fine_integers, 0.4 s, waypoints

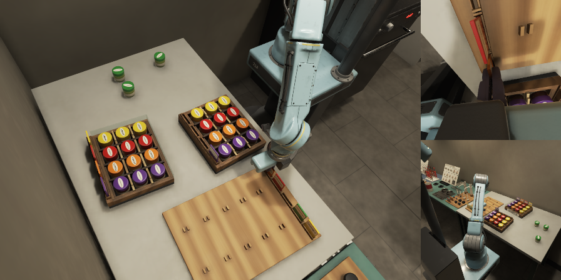R 457 359 53, 0 1 -100, 100 -9 0, 3. Base. Camera 914 581 861, -36 -41 -84, -83 55 9
45741,35867,5340,-23119,-21211,-58,285,0,0,0

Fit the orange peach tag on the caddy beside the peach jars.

46111,35378,9264,-23127,-21209,-59,0,1,-10,-4
